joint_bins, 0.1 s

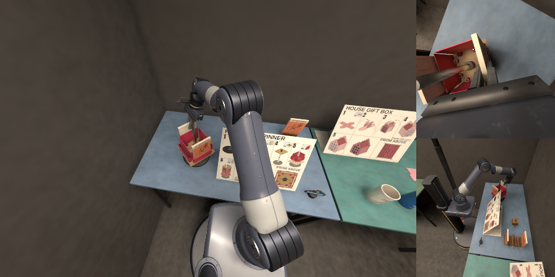R joints -30 55 55 22 77 69, 511 354 198, -26 27 -93, 71 70 1, 10. Torso joints 555. Base. Head 10 53. Camera 15 167 772, 59 10 -80, 17 -99 0

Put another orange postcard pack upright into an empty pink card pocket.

128 128 128 128 128 128 64 128 128 128 128 128 128
